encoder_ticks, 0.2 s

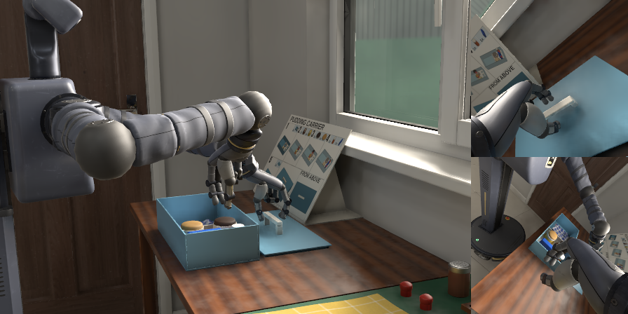R joints 90 99 -84 115 128 -86 -74, 323 -382 191, 0 0 -100, -2 100 0, 24, tips 15 27 125, 24 66 126, 6 66 125, -10 40 66, -21 39 60. L joints 73 -2 -86 73 37 -74 70, 591 -130 51, 2 0 -100, -99 16 -2, 45, tips 15 -17 124, 24 -77 125, 6 -77 125, -10 -41 66, -21 -39 59. Torso joints 613. Base. Camera -189 -1437 508, 45 87 -19, 89 -46 -3
3076,3174,1092,3360,3505,1075,1205,24,15,27,125,24,66,126,6,66,125,-10,40,66,-21,39,60,2875,2028,1068,2878,2466,1203,2850,45,15,-17,124,24,-77,125,6,-77,125,-10,-41,66,-21,-39,59,613,0,0,2048

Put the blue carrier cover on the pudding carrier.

3076,3174,1092,3361,3504,1075,1205,24,15,28,125,24,67,126,6,66,125,-10,41,66,-21,39,59,2878,2027,1056,2875,2471,1211,2857,45,15,-16,124,24,-77,125,6,-77,125,-10,-41,66,-21,-39,59,613,0,0,2048
